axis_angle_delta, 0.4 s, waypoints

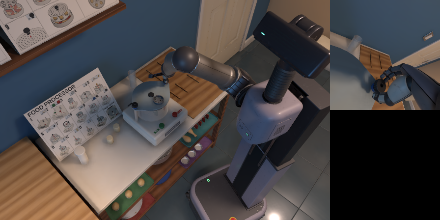R 224 -496 220, -1 0 -100, -44 -90 0, 34, tips 13 15 104, 21 61 105, 6 61 105, -8 36 48. Base. Camera 663 388 1257, -27 -54 -80, -90 44 0

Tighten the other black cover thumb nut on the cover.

position: 0.2 0.0 0.0; rotation: 0.00 0.00 1.00 59.3; gripper: 3.5; thumb: 0.0 0.1 0.0; index: -0.1 0.2 0.0; middle: 0.0 0.2 0.0; ring: 0.0 -0.2 0.7
base: 0.0 0.0 0.0
